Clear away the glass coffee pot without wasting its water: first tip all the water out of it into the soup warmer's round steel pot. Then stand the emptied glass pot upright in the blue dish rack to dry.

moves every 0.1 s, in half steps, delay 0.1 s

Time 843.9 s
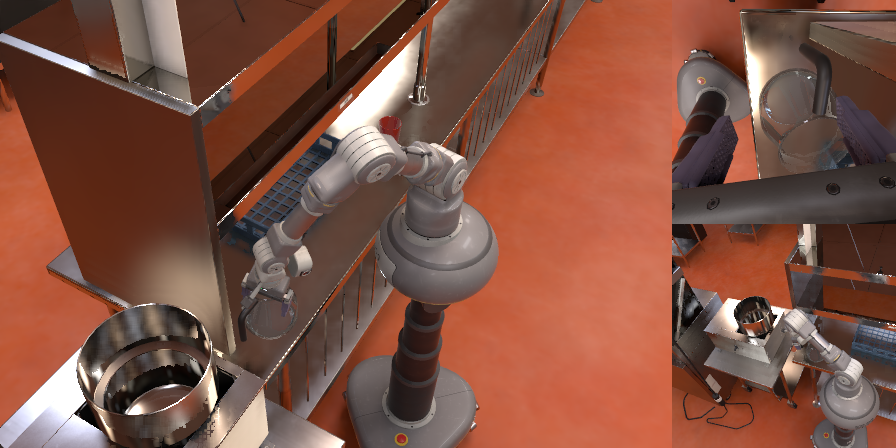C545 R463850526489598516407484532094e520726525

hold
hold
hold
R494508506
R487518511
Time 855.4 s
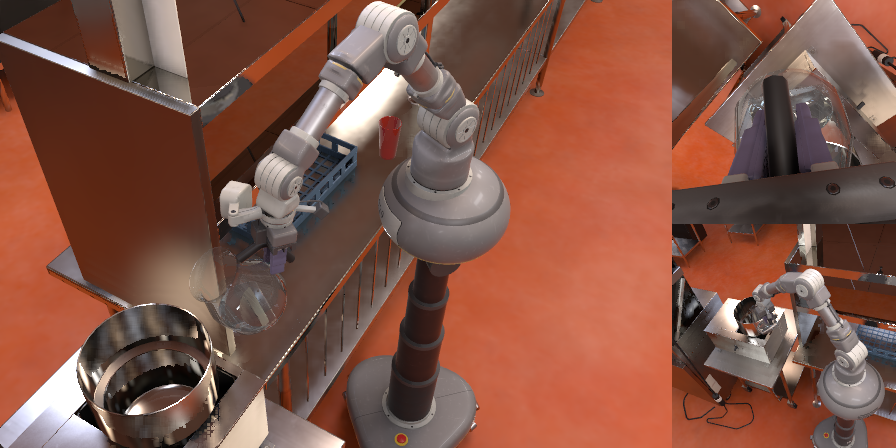C545 R473764485492600497547501412024e528667543

R422436497504424498500
R418442499506424498500
R414448503508424498500
R410454504510424501500
R405460506514424505500
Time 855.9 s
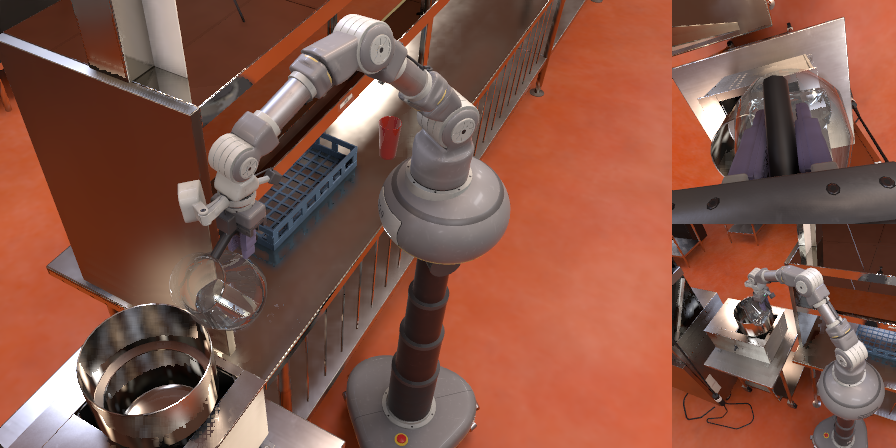C545 R459754485498600499582501443024e517673545

R403466508516424507500
R399474510519426509500
R395480512519426513500
R389486513521428517500
R387490513521428521500
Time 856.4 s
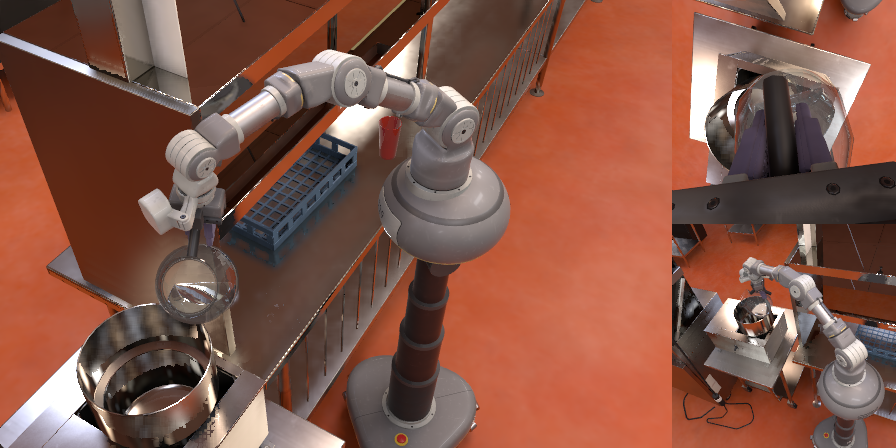C545 R438748487492599511600508498024e506688538

R383496517522430525500
R377502516520430529500
R371508518520432533500
R369512518518434535500
R375512518516440535500
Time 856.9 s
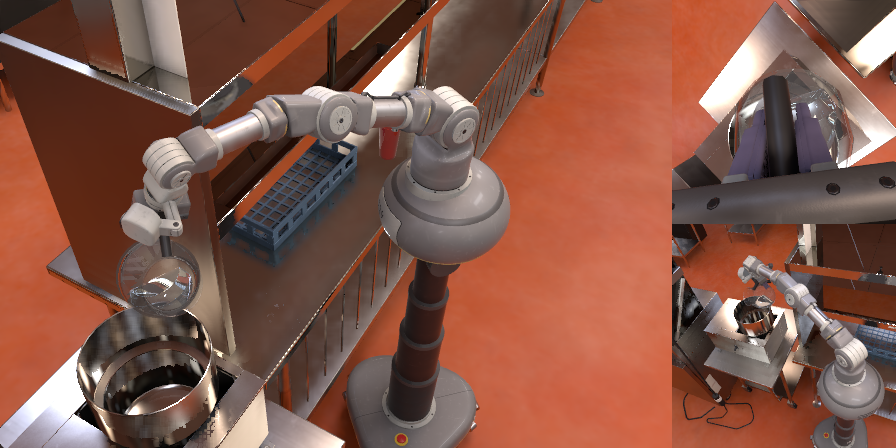C545 R414749490468593517586522546024e500705531

R387514515512446533500
R407512512508456529500
R431508510505468522500
R460502506501480514500
hold
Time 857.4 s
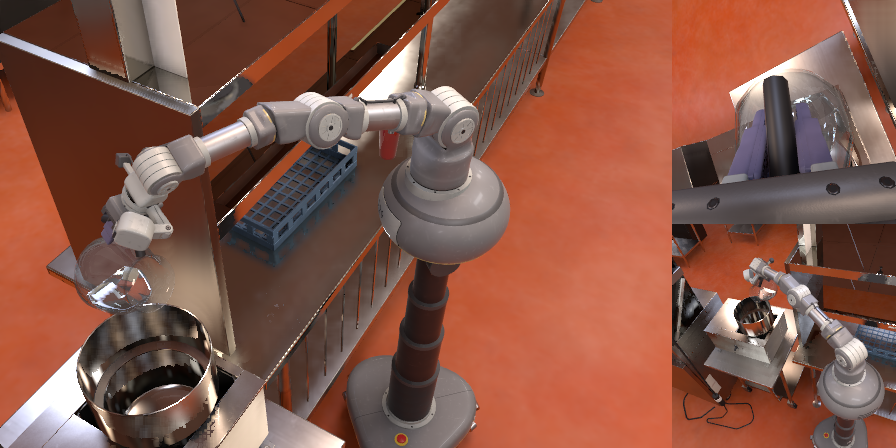C545 R393753493446583511562531572024e496710534

R494494500
hold
hold
R502494500496500500500
hold
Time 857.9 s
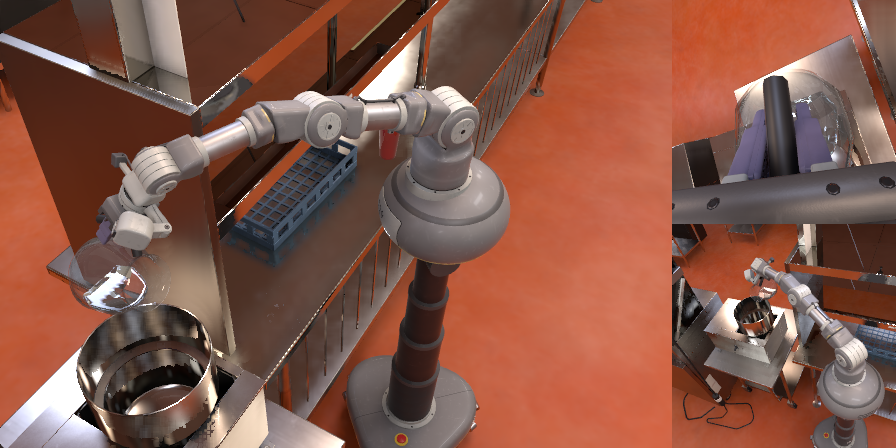C545 R392753493444582509559532574024e495710535

hold
R504492496502498504500
R507488490509496509500
R509484483517494511500
R513482477521492513500
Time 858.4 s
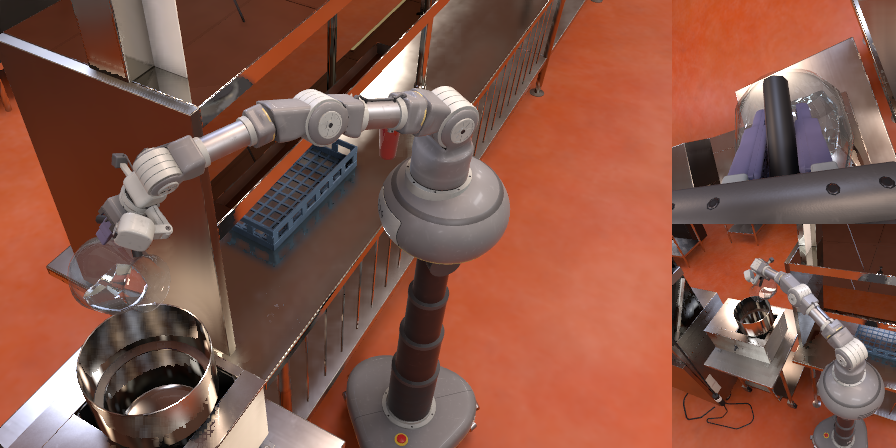C545 R392752492442581510558532575024e496709534

R514484475523492515500
R513486477523492515500
R515486479523494513500
R515488481521494511500
R515490479519496511500
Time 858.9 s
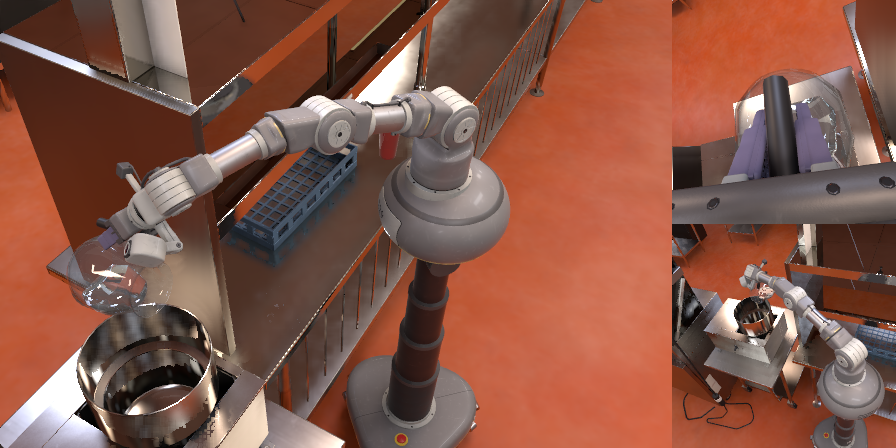C545 R394750488435573519552525582024e499709529

R513490479519496511500
R515490479519496511500
R515492479519496511500
R517492479519496513500
R517492479517498513500
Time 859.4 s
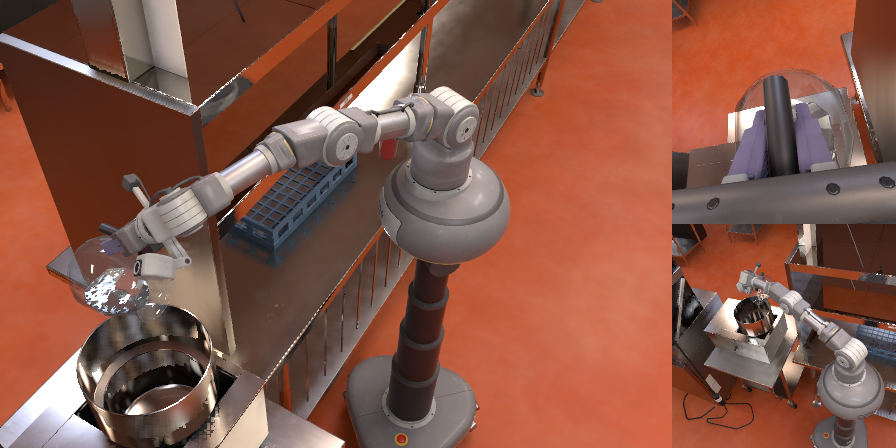C545 R397749484429564528548515587024e502712523

R519490481517498513500
R521490483515498513500
R521490485513498515500
R523490485511498517500
R523490487511498517500e521478489
